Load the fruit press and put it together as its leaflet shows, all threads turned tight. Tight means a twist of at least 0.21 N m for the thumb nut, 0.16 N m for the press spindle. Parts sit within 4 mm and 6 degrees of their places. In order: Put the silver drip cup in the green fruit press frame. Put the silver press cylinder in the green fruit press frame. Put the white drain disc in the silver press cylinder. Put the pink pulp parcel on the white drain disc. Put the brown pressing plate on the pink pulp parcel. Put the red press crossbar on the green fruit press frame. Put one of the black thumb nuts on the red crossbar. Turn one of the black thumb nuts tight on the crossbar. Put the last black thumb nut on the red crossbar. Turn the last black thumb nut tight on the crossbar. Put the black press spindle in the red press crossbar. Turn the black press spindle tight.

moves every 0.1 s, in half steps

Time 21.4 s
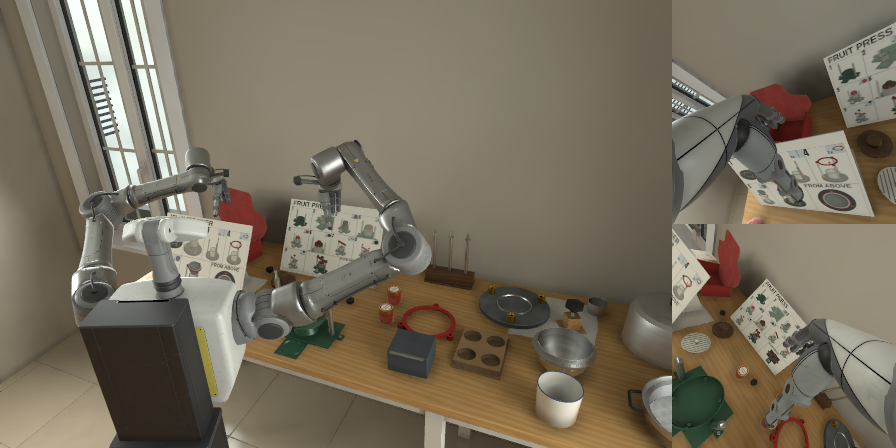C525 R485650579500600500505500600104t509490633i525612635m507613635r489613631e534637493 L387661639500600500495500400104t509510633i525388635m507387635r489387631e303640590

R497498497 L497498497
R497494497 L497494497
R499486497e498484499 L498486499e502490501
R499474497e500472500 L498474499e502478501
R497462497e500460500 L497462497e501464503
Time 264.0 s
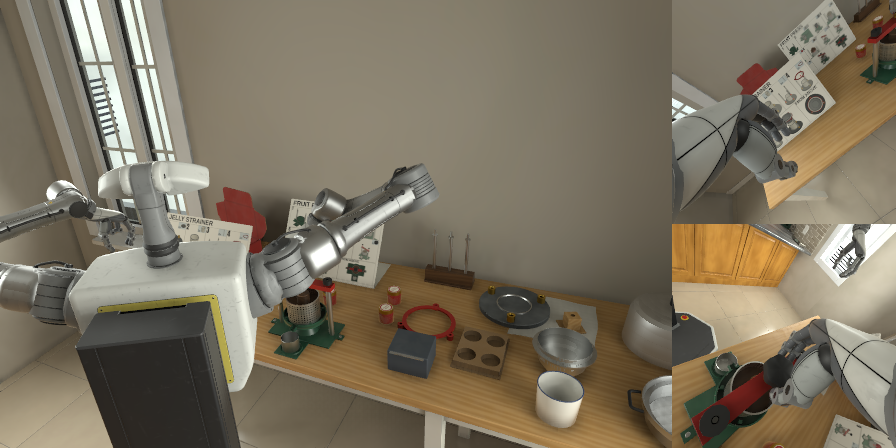C525 R460689570500600500400500494051t513517634i526585636m508584636r489547560e542608520 L318664578500600500446500416042t514478634i525420635m507420635r489457571e259619481

Rt499496500r500498505
Ri499503500m499503500r500497507
Ri499500500r500498507
R499498497500468500500r500499506
R499496497500422500500
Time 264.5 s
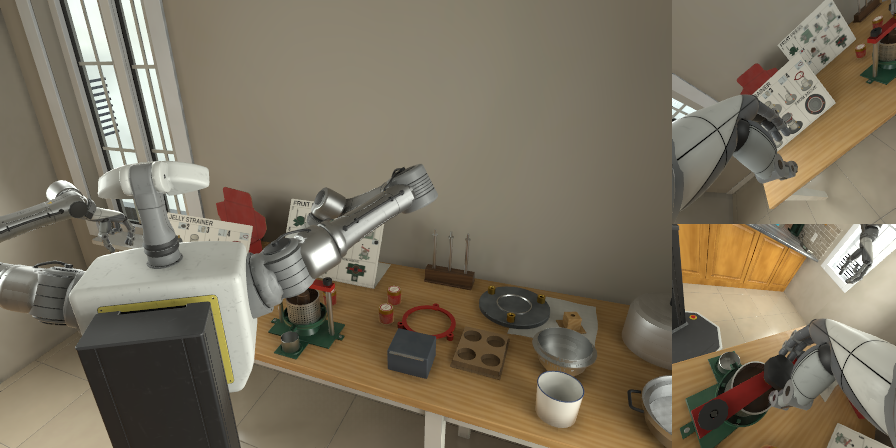C525 R460689570500600500402500479059t512513634i525588636m507588636r489543570e542608521 L318664578500600500446500416042t514478634i525420635m507420635r489457571e259619481

R498496499500390500500
R498496499500382500500r500500501
R498498499501380498500e418506579
R499496497501380498500
R500496496499380497500
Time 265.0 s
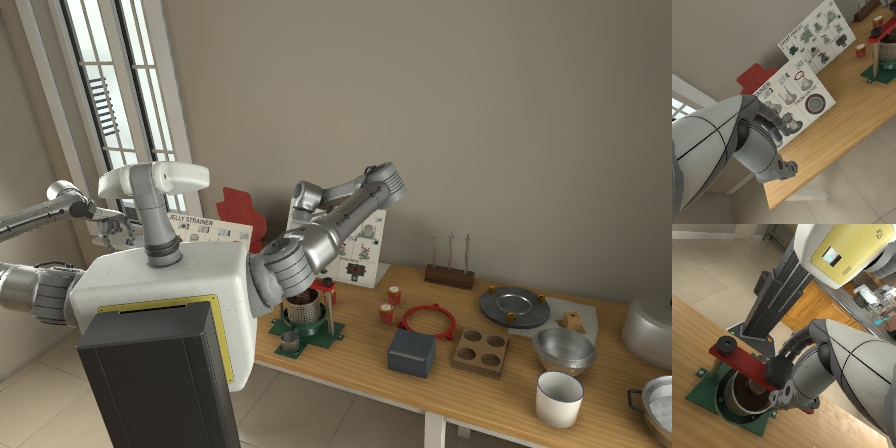C525 R460688570498600501468500405059t512513634i525588636m507588636r489543571e525612539 L318664578500600500446500416042t514478634i525420635m507420635r489457571e259619481

R500496496499380497500
R499498497502380496500
R498498499502382496500e428480538
R501498498500382496500
R501498498500380496500
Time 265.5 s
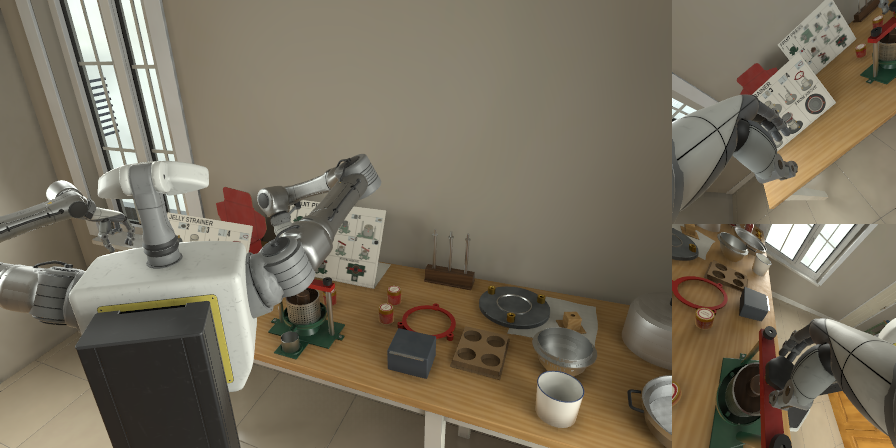C525 R460688570499600500566500425059t512513634i525588636m507588636r489543571e509608548 L318664578500600500446500416042t514478634i525420635m507420635r489457571e259619481

R501498498501380498500e455448508
R501496498501380498500
R502496496501380498500e487448490
R502498496501382498500
R503496497501382498500
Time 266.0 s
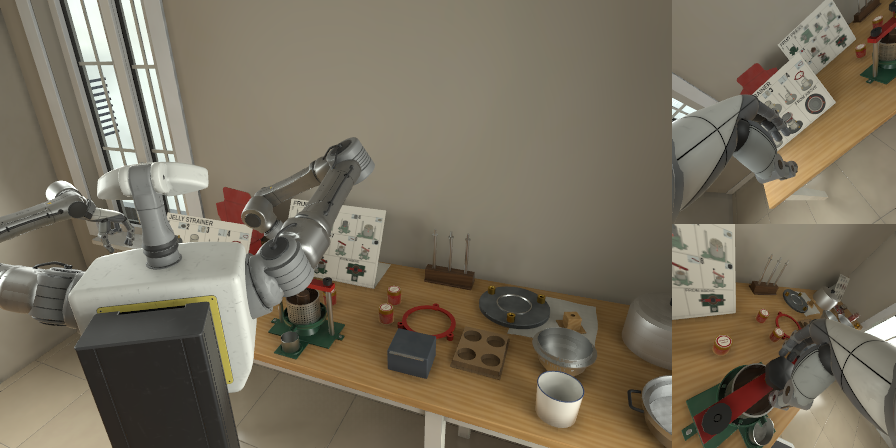C525 R460688570500600499598500520059t512513634i525588636m507588636r489543571e505597547 L318664578500600500446500416042t514478634i525420635m507420635r489457571e259620481

R503496497502382501500
R503498497502380501500
R501498498502380501500
R501498498502382501500
R502498496502382501500
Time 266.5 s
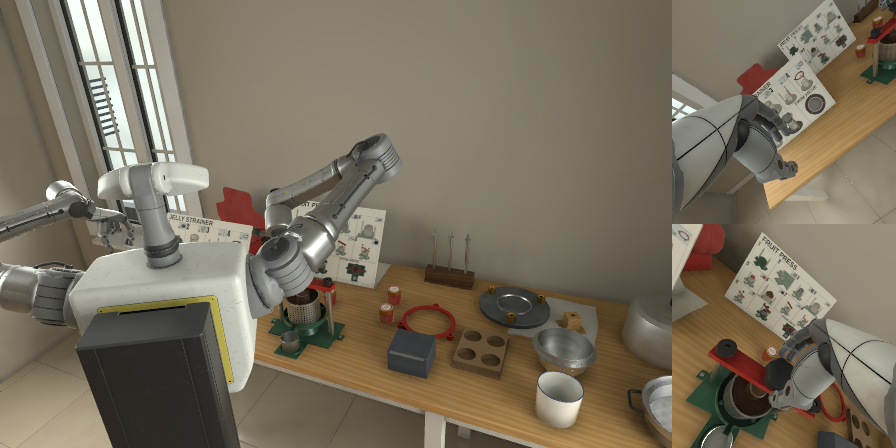C525 R459688570501600499531501595058t512513634i525588636m507588636r489543571e522592535 L318664578500600500446500416042t514478634i525420635m507420635r489457571e259620481

R504500495501384503500e590502413
R503500497501388503500t500501500m500499500
R503500497501402503500t501504500i500496500m500495500
R503500499501416503500t501505500i500495500
R502498501500444504500t501505500i500495500m500494500e515494476
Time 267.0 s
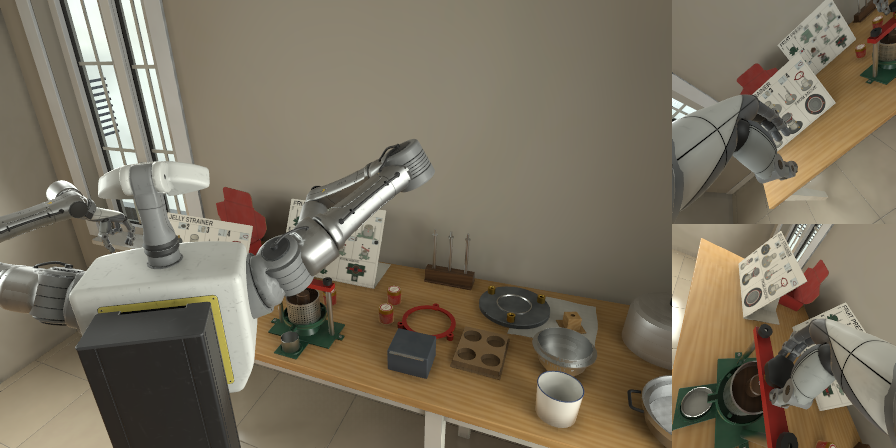C525 R460689570502600500448501585051t513517634i525584636m507584636r489543571e538592517 L318664578500600500446500416042t514478634i525420635m507420635r489457571e259619481

R501496503502476505500t501504500i500495500m500495500
Rt500506499i500497499m500497499
Rt502523496i499489498m500491497r500500498
Rt504539489i498482496m500484494r500500497
R499498497498520499500t504539488m500483494r500500497
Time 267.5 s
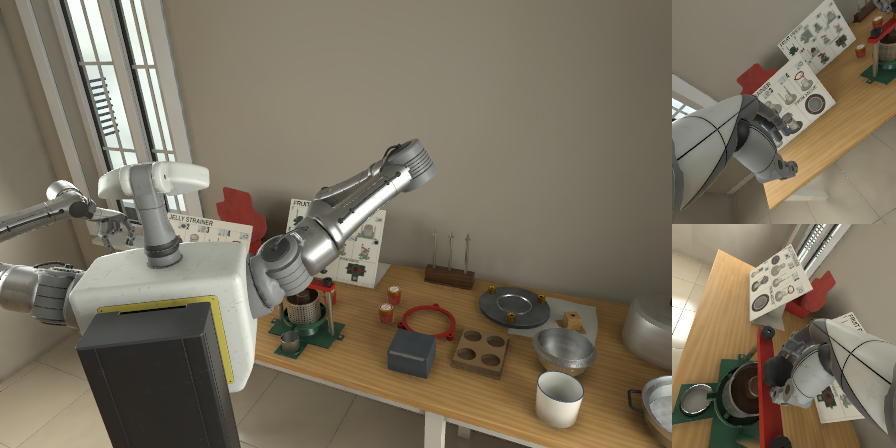C525 R460689570500600500443500582045t513519634i525581635m507580635r489543570e539591516 L318664578500600500446500416042t514478634i525420635m507420635r489457571e259619481

R499500497498548499500t504537489i498481496m499483495r500500497
R498498499500576500500t503532491i499483496m499485495r500500497
R498498499502594501500t502527494i499486498m500488497r500500497
R498498499503608499500t501521496i499489498m500491498r500500497e427500583
R497498501501614498500t501515497i499492499m500494499r500501497
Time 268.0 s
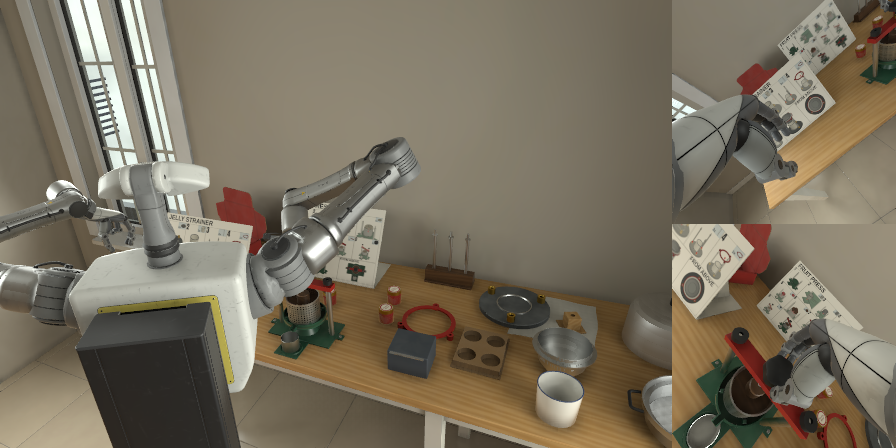C525 R460689570499600500516501599045t513519634i526581635m507579635r489543564e532592526 L318664578500600500446500416042t514478634i525420635m507420635r489457571e259619481

R495500502499618497500t500511498i499494499m500496499r500501497
R497500501499620497500t500509499i499497500m500498500r500501497e398514583
R497498501502620496500t501510499r500501498
R497498501502618496500t501515498i500495499m500496499r500502499
R497500501499618497500t502520497i500493499m500494499
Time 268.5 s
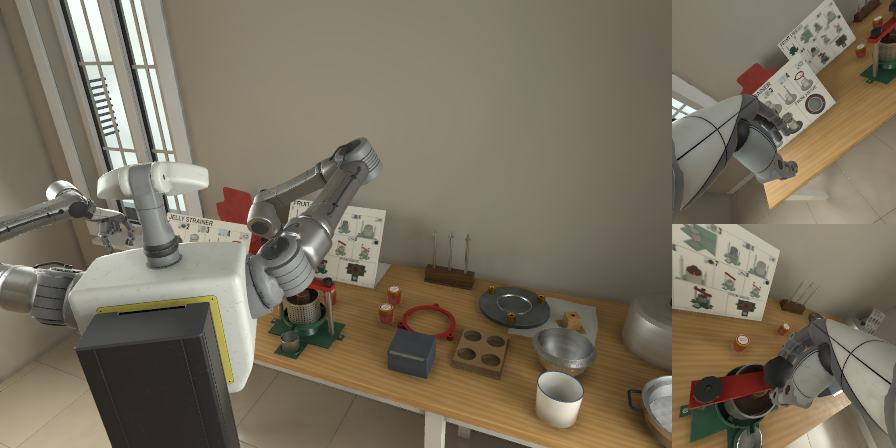C525 R460689570499600500593500536046t513517634i525580635m506579635r489546561e510596544 L318664578500600500446500416042t514478634i525420635m507420635r489457571e259620481

R499500502498618499500t501519497r500501499e456536535
R498500504500620500500t501519497m500493498
R500500504500620500500t501516497
R500500504500618500500t501515498m500493499
R503500503500618500500t500512498i499493499m500494499e515534500
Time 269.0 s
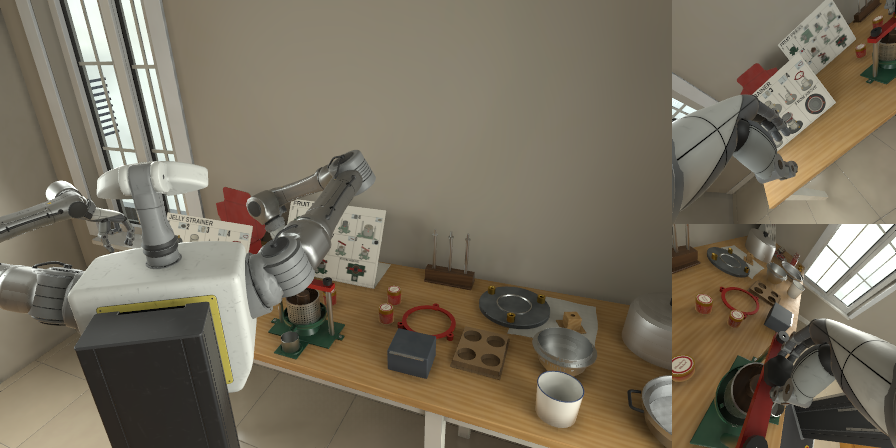C525 R459689569500600500578500437046t513520634i526582636m506581636r489546560e505606550 L318664578500600500446500416042t514478634i525420635m507420635r489457571e259619481

R503500503500620500500t500511498
R505500502502620501500t500510498i499493499
R505500502502620501500t500510499i499492499m500493498
R506500501501618503500t500512498i499490498m500492497e564516465
R504500500501618503500t500514497i499489498m500491497
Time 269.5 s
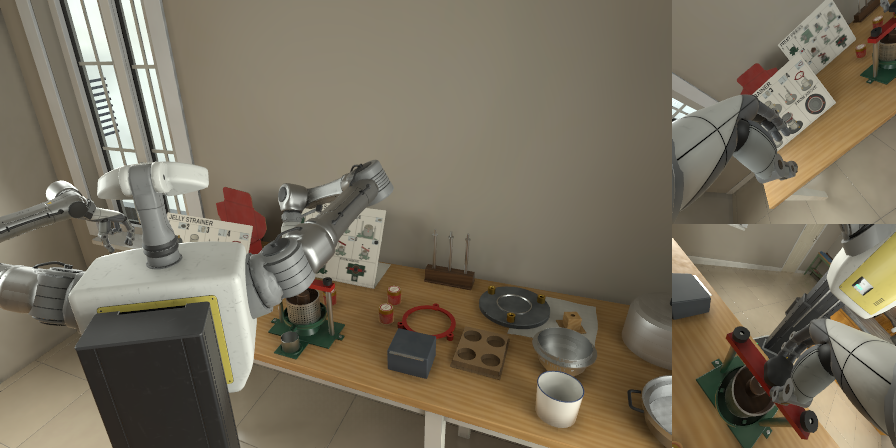C525 R459689570501600500485500401046t513520634i526582636m506581635r489546560e517612545 L318664578500600500446500416042t514478634i525420635m507420635r489457571e259619481

R504500500501620503500t500515497
R504500500501620503500t501518497i499489498m500490498
R504498500501620503500t501521496i499488498m500489498
R504498500501620503500t501521496e569484426
R504500500501618503500t501519496i499489498m500490497
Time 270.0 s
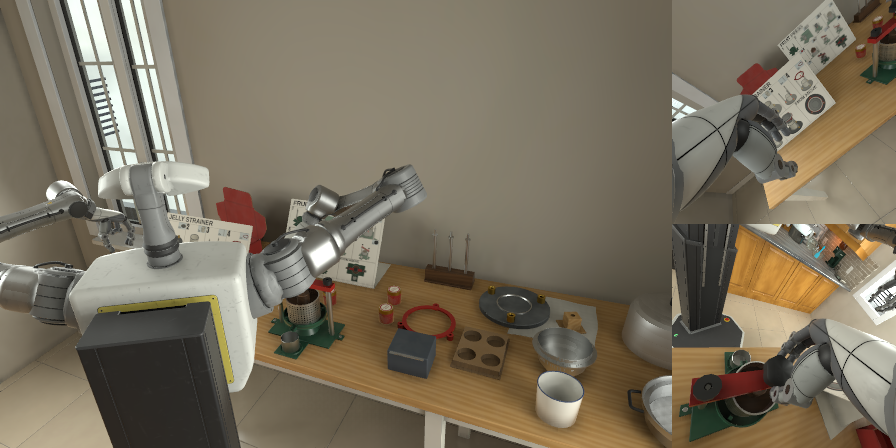C525 R460690570501600499407501464045t514520634i526581635m507580635r489546560e536611528 L318664578500600500446500416042t514478634i525420635m507420635r489457571e259619481

R503498497501588503500t500508499i499495499m500496499
R503498497501546503500t500499500i499500500m499500500
Ri500501500m500501500
Ri500501500
Rt500499500i500501500m500501500
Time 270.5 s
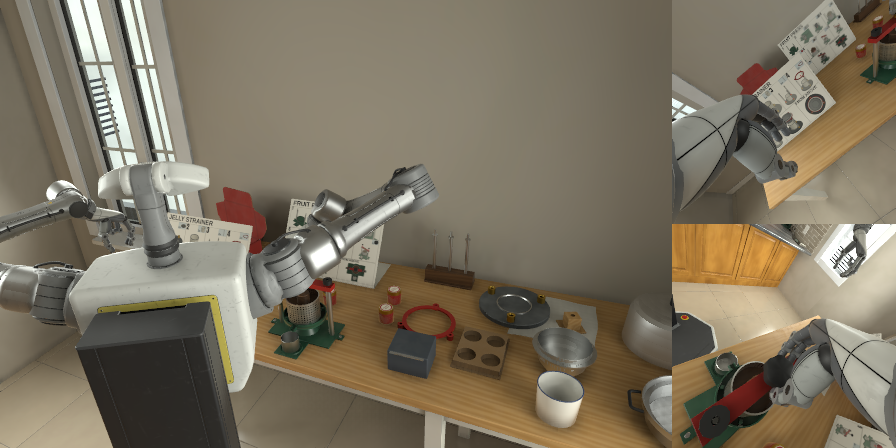C525 R460690570500600500400500494049t513518634i526583636m507582636r489546560e542608520 L318664578500600500446500416042t514478634i525420635m507420635r489457571e259620481

Rt500498500i500502500m500502500
Rt499494500i500505500m500506500r500499502
Rt499496500i500505500m500507500r500499505
Ri500503500m500504500r500499506
R501498498500496500500r500499506
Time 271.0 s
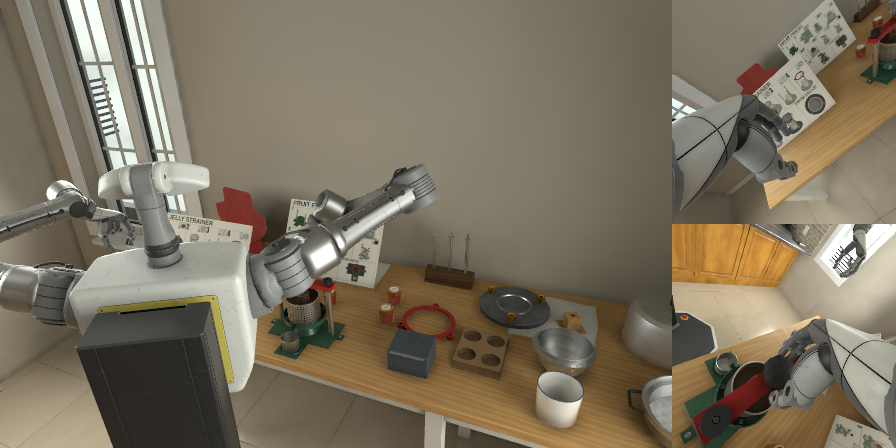C525 R460690570500600500400500493059t512513634i526588636m506589636r489545565e542608520 L318664578500600500446500416042t514478634i525420635m507420635r489457571e259619481

R501498498501460498500r500499505
R499496497501414498500r500499505
R498496499500388500500
R497496501500382500500e422514583
R498498499498380499500
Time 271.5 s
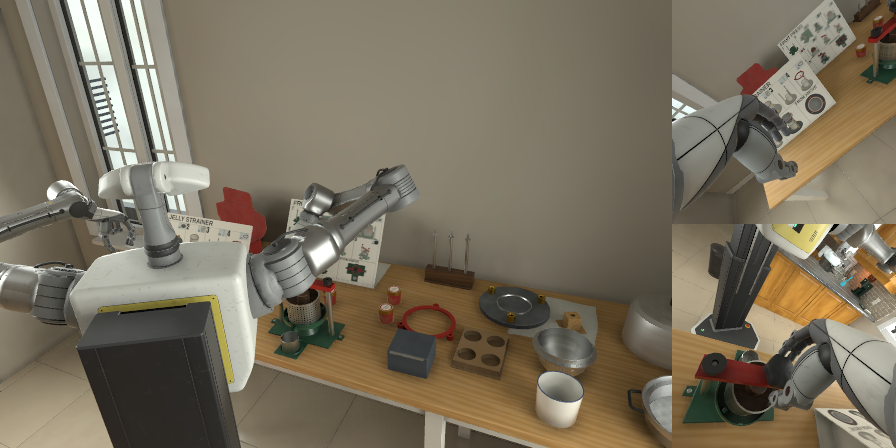C525 R460689570499600501428500431059t512513634i526588636m506589636r489544571e532612533 L318664578500600500446500416042t514478634i525420635m507420635r489457571e259620481

R497496497499380497500
R498498495499380497500
R499496497502380496500
R501496498502382496500e423482544
R501498498502382496500
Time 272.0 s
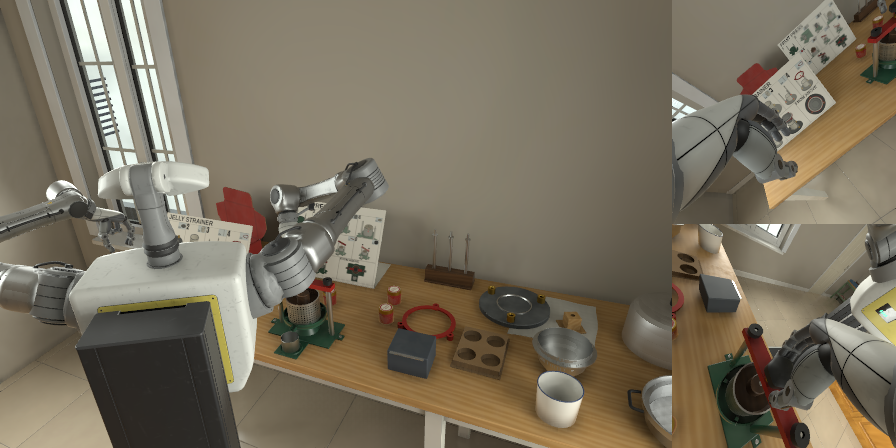C525 R460689570499600500534501406059t512513634i526588636m506589636r489544571e514611546 L318664578500600500446500416042t514478634i525420635m507420635r489457571e259619481

R499498497499380497500
R499498497499380497500
R501496498502382496500e468466507
R502498496503382497500
R502496496501380498500
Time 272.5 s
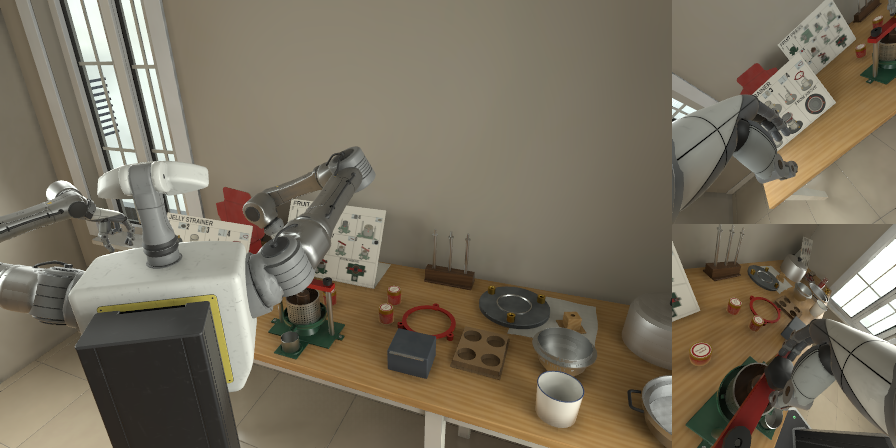C525 R460689570499600500598501482059t512513634i526588636m506589636r489544571e505603549 L318664578500600500446500416042t514478634i525420635m507420635r489457571e259619481

R503498499501380498500e512464483
R503498499501380498500
R503498497502382501500
R502496496502382501500
R502496496502382501500e576476440
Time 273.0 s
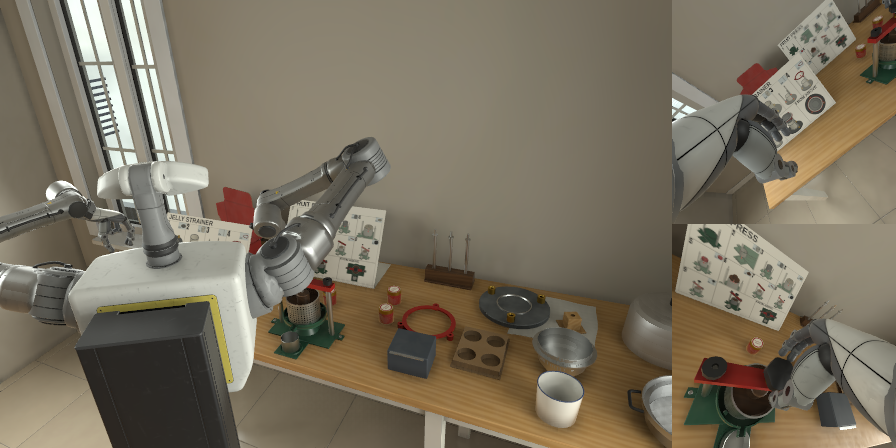C525 R460689570500600499564501577059t512513634i526588636m506589636r489544571e515596541 L318664578500600500446500416042t514478634i525420635m507420635r489457571e259619481

R502498496502380501500
R502498496502382501500
R503500497502384501500e588498413
R503500497501390503500t500501500i499498500m500498500
R502500496500402504500t501505500i499495500m500495500
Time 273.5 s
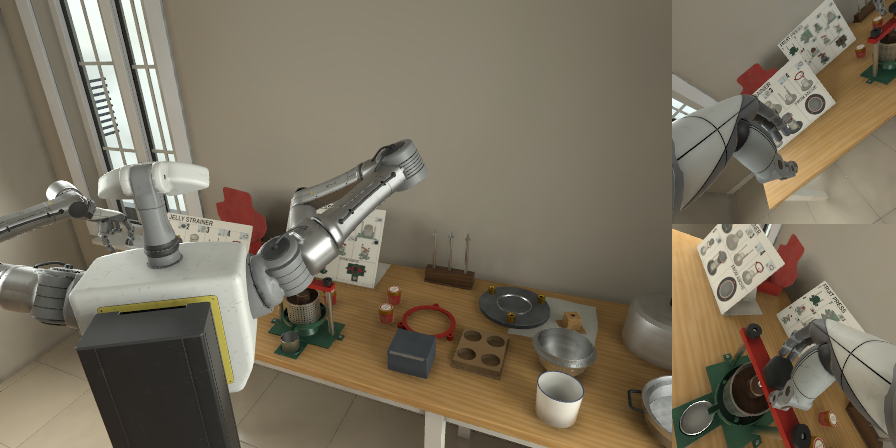C525 R460690570501600499470501595058t512513634i526588636m506588636r489544571e535593522 L318664578500600500446500416042t514478634i525420635m507420635r489457571e259619481

R501498498500420504500t501508500i500492500m500492500
R502498501503450503500t502510500i500495500m500495500e511494481
Rt501504500i500495500m500495500
R500496500501496503500t500505499m500497499
Rt502523495i499488498m500489497r500500498
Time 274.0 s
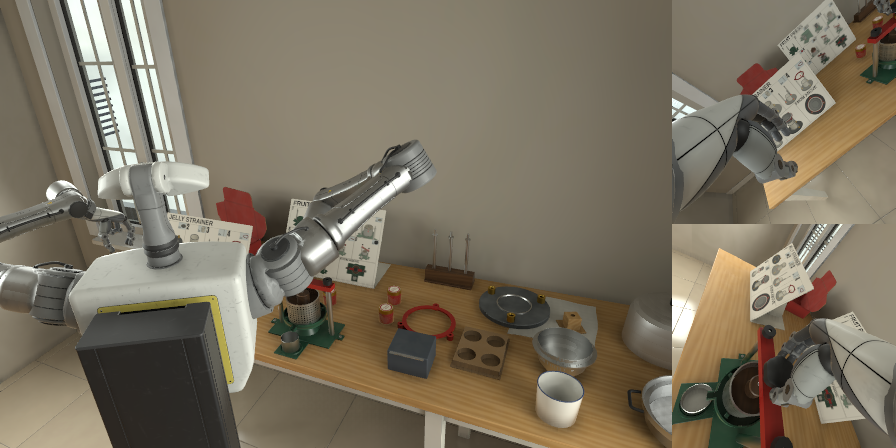C525 R460690570500600500443500582047t513518634i526581636m506581635r489544571e539592516 L318664578500600500446500416042t514478634i525420635m507420635r489457571e259620481

Rt504539488i498481495m500482493r500500497
R501498498499504502500t505545484i498478494m500480493r500500497
R499498497498528499500t505546483i497476493m499479492r500500497
R499498497498558499500t505545484i497477494r500500497
R499498497500586500500t504542485i497478494m499480493r500500497
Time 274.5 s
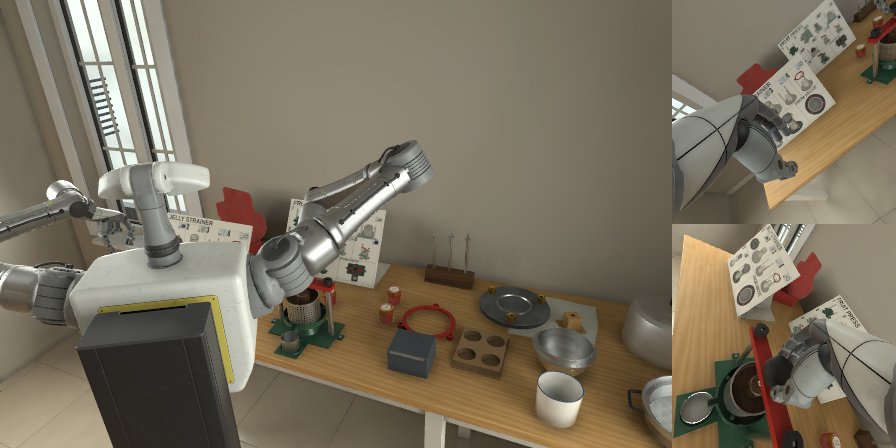C525 R460690570500600499460501592044t514520634i526580635m506579635r489544567e538593518 L318664578500600500446500416042t514478634i525420635m507420635r489457571e259619481

R498498499503606499500t504537488i498480495m500483494r500500497
R497498501503620499500t503532491i498483496m500486496r500501497e410502595
R497498501501624498500t502527494i498486497m500488497r500501497
R497498501499626497500t502524495i499488498m500491498r500501497
R497498501500626496500t502522495i499490498m500492498r500501498e402524581
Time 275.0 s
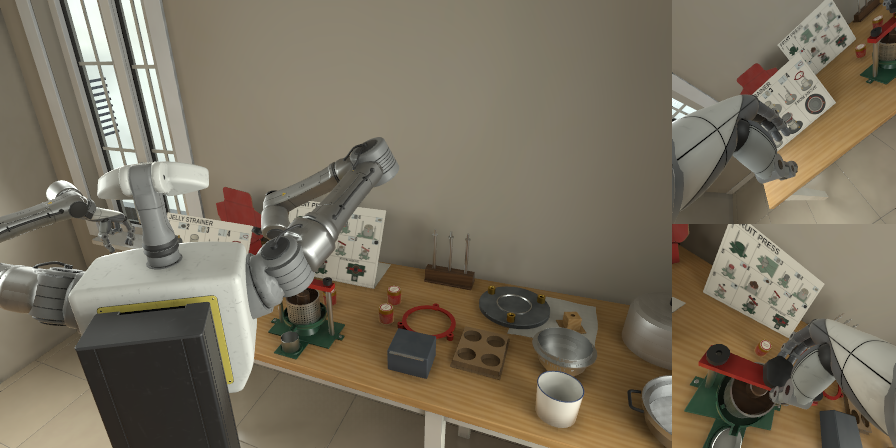C525 R460690570498600499566502575045t513518634i526579635m506578635r489545562e520595537 L318664578500600500446500416042t514478634i525420635m507420635r489457571e259620481

R497498501500626496500t502522496i499491498m500493498r500501498
R497498501501628498500t502524495i499490498m500492498r500501499
R498498504501628498500t503532492i499487497m500489496e450534537
R498498504501626498500t503537489i498483496m500485495
R500498504500626500500t504538489i498482496m500484495e475518517
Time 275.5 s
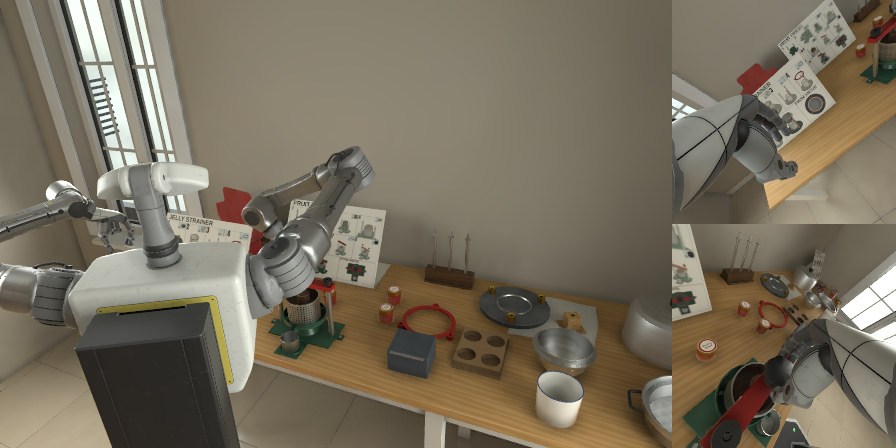C525 R460690569500600500597500474044t513520634i526581635m506579635r489546560e505603549 L318664578500600500446500416042t514478634i525420635m507420635r489457571e259620481

R502498505500626500500t503538488i498480495m500483494
R502498505500626500500t503537489e513524500
R503498503500628500500t503535490i498481496m500483495
R505498504501628503500t502532491m500484495
R505498502501628503500t502530492i498482496m500485495
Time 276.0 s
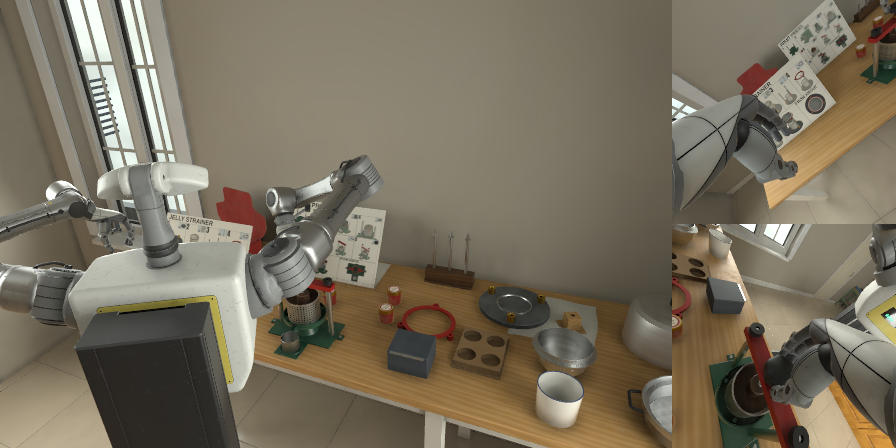C525 R459690570500600500519500402044t514520634i526582636m506580636r489546560e511609548 L318664578500600500446500416042t514478634i525420635m507420635r489457571e259620481

R505498502502626501500t501527494i498483497m501486496
R506498501502626501500t501526494i499484497
R504500500501628503500t501524494m500487496
R506500501501628503500t501524495i498485497
R506498501501628503500t501524495i498486497m500488497
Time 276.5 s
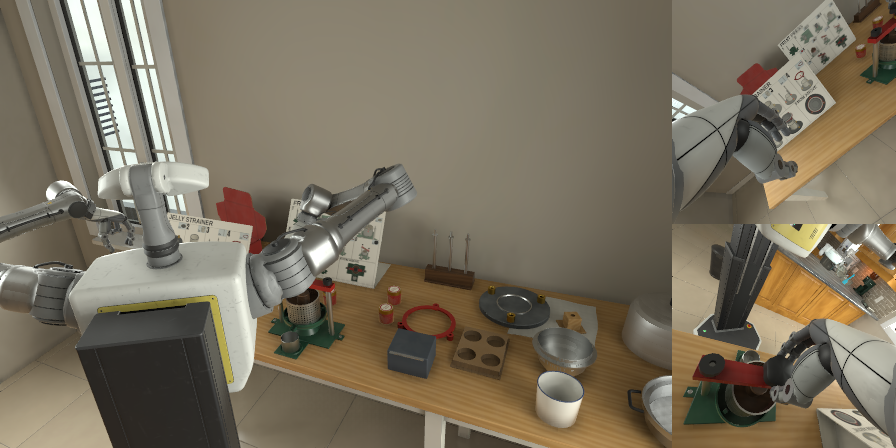C525 R459690570501600500420501440044t514520634i526581636m506580635r489546560e531612534 L318664578500600500446500416042t514478634i525420635m507420635r489457571e259620481

R505498498501628503500t501526494i498484497m500487496e570478418
R505500498502626501500t501528493m500486496
R503500497502620501500t502529493
R503498497503580503500t502529493
R501498494500536504500t502529493i496484496
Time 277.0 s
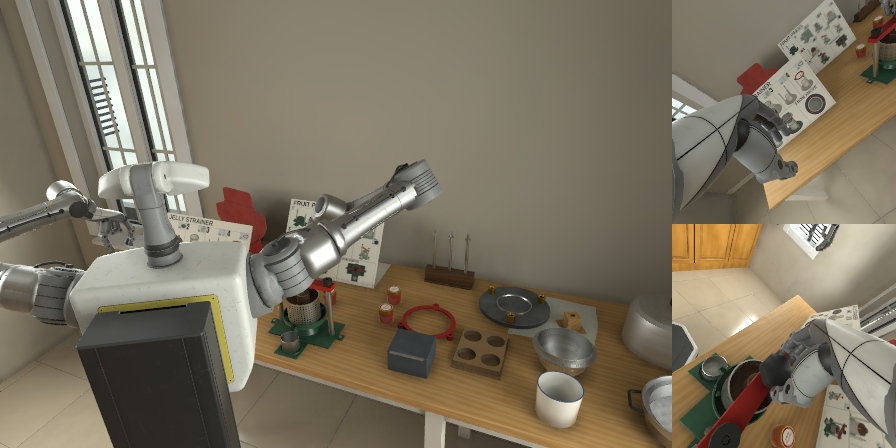C525 R460690572500600500403500524043t514520634i528581636m507577635r489546560e544604517 L318664578500600500446500416042t514478634i525420635m507420635r489457571e259619481

R500498487499510502500t502527494i497485497
Rt502524494i497486497m499491497
Rt502523495
Rt501518496i497489498m500493498
Rt500507499i499496499m500497499
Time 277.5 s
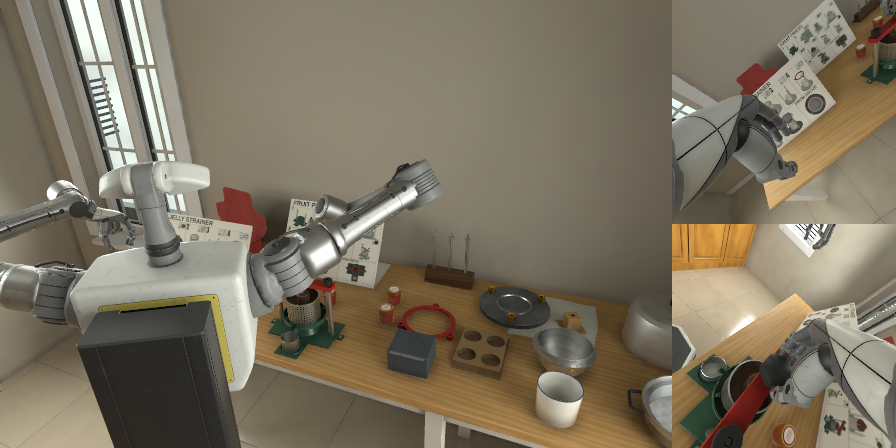C525 R460690571500600500403500525043t513519634i527581636m506577635r489546560e544604516 L318664578500600500446500416042t514478634i525420635m507420635r489457571e259619480

Rt500501500i501500500m501500500
Rt500500501i501500500m501500500
Rt500499500i501500500m501500500
Ri500501500
Rt500498499i500502500m500501499
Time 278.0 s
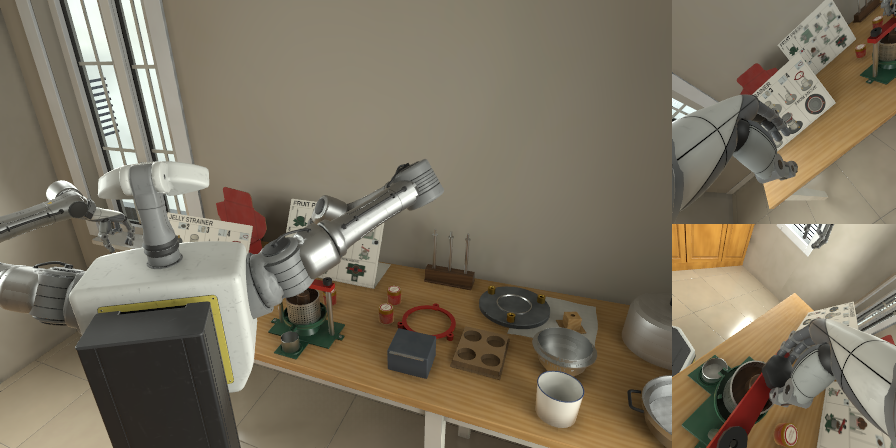C525 R460690570500600500404500526049t513517634i528583636m507580636r489546560e544604516 L318664578500600500446500416042t514478634i525420635m507420635r489457571e259619481

Rt499495499i499506499m500506499r500499503
Ri499506500m500509500r500499506
Rt500497500i498503500m501509500r500499506
R501496498m500503500r500499506
R500480500t500501500r500499505
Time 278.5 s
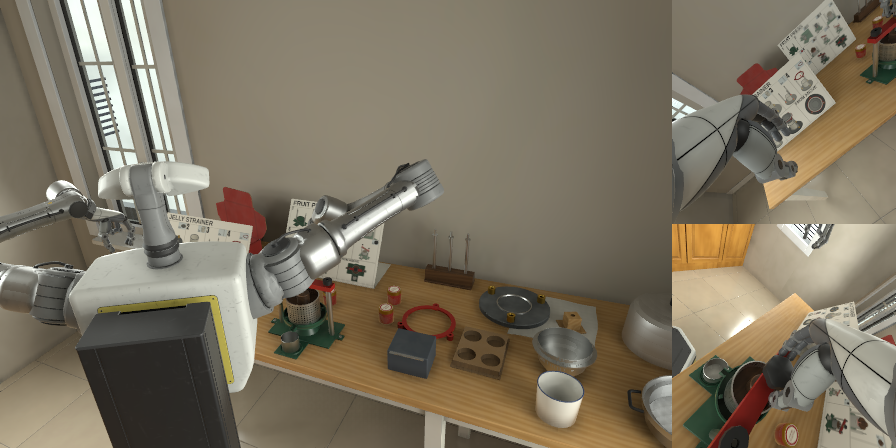C525 R460690570500600500404500526060t512512634i526589636m507590635r489544568e544604516 L318664578500600500446500416042t514478634i525420635m507420635r489457571e259619481

R499458497m500498500r500499504
R488438488
R473430477
R444442459
R419460441r500500501
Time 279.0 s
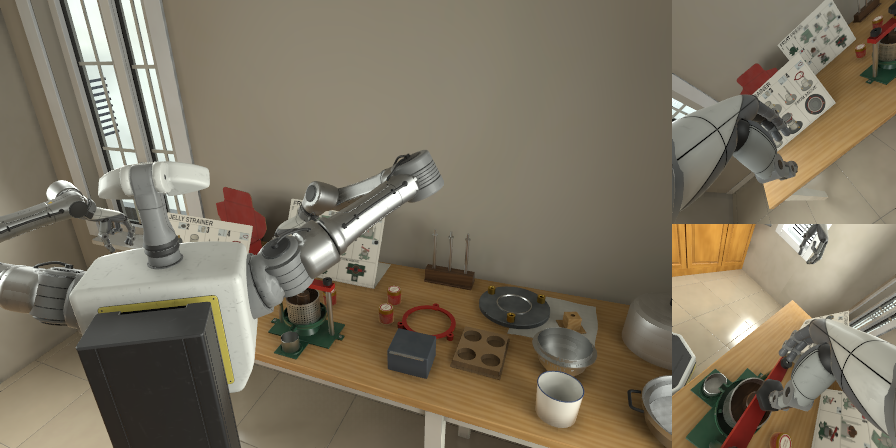C525 R452676564500600500404500526059t513513634i526589636m507588635r489544571e543597513 L318664578500600500446500416042t514478634i525420635m507420635r489457571e259619481

R404470430
R402472427e444442541
R403472427
R407474429
R420478439
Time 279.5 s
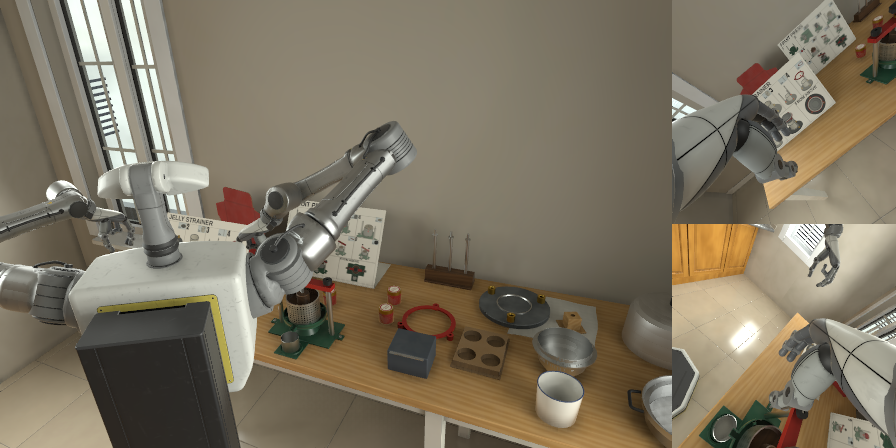C525 R430670549500600500404500526059t513513634i526589636m507588635r489544572e529582523 L318664578500600500446500416042t514478634i525420635m507420635r489457571e259619481

R438482452e424436522
R465488471e448454509
Re479482503
hold
hold
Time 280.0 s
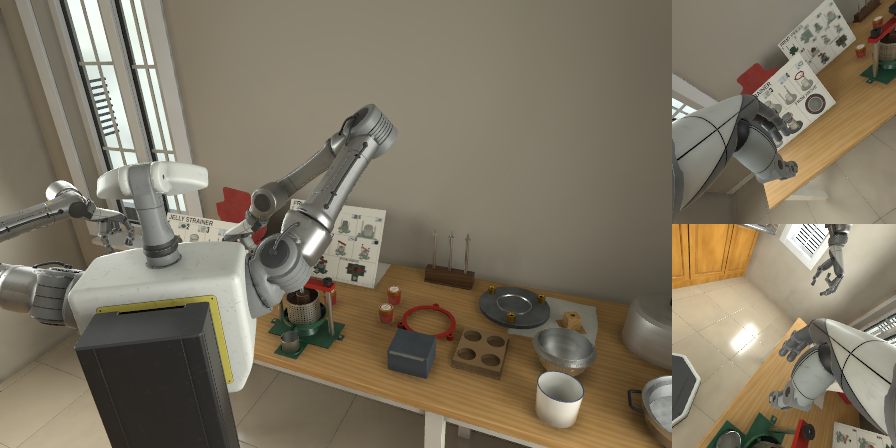C525 R421668542500600500404500526059t513513634i526588636m507588635r489544572e518572525 L318664578500600500446500416042t514478634i525420635m507420635r489457571e259619481

hold
hold
hold
hold
hold
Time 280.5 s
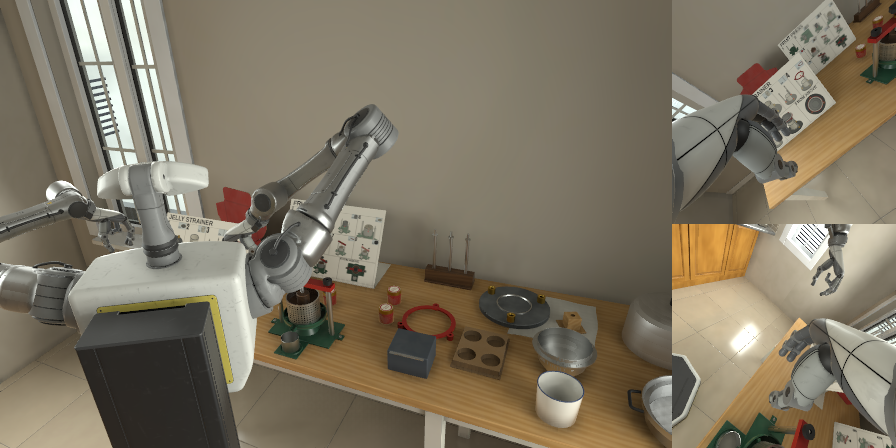C525 R421668542500600500404500526059t513513634i526588636m507588635r489544572e518572525 L318664578500600500446500416042t514478634i525420635m507420635r489457571e259619481

hold
hold
hold
hold
hold
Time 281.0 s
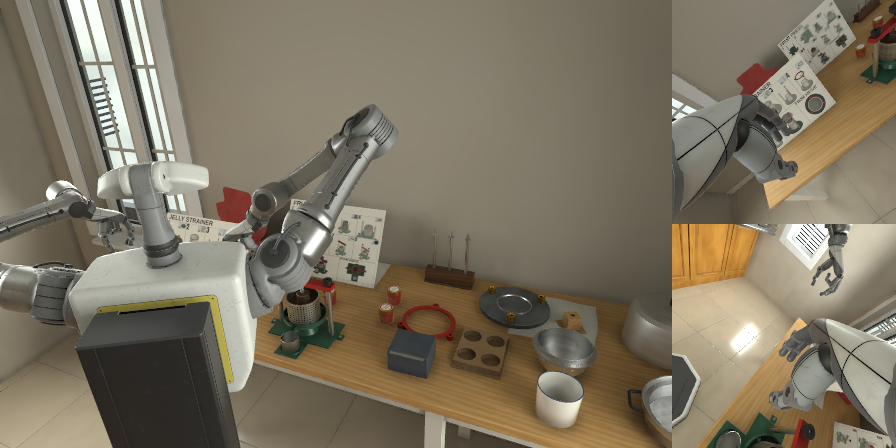C525 R421668542500600500404500526059t513513634i526588636m507588635r489544572e518572525 L318664578500600500446500416042t514478634i525420635m507420635r489457571e259619481

done
